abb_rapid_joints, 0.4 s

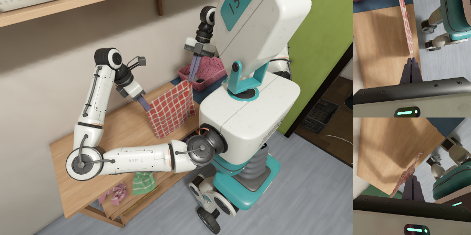R joints 145 33 -109 108 -35 69 129, 344 -26 323, 2 39 -92, -90 -40 -19, 2. L joints 111 60 -71 108 124 -108 -32, 359 230 302, -2 -26 -97, -100 6 0, 2. Torso joints 301. Base. Camera -118 419 773, 54 -38 -75, -66 -75 -9
T_ROB_R: MoveAbsJ [145.4,33.5,-109.4,108.2,-35.2,69.3,129.4], vmax, fine, tool0;
T_ROB_R: g_MoveTo 1.8;
T_ROB_L: MoveAbsJ [110.8,59.7,-71.2,108.1,123.6,-108.2,-32.4], vmax, fine, tool0;
T_ROB_L: g_MoveTo 1.8;
Set_torso [300.9];
Set_base [0.0,0.0,0.0];

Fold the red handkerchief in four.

T_ROB_R: MoveAbsJ [145.4,35.5,-111.1,111.8,-35.8,65.2,133.7], vmax, fine, tool0;
T_ROB_R: g_MoveTo 0.4;
T_ROB_L: MoveAbsJ [115.9,57.2,-74.5,105.6,123.2,-112.4,-33.2], vmax, fine, tool0;
T_ROB_L: g_MoveTo 0.0;
